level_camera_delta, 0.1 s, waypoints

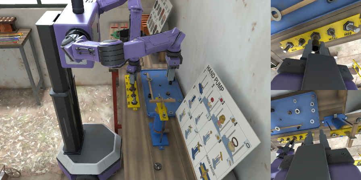R 188 659 955, 0 100 0, 9 0 -100, 24. L 5 847 1177, 0 100 0, -42 0 -91, 26. Base. Camera 931, 1 62 79, 100 -2 0

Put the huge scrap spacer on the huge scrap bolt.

R500501500501499500500 L500527500501499500494 B500500500
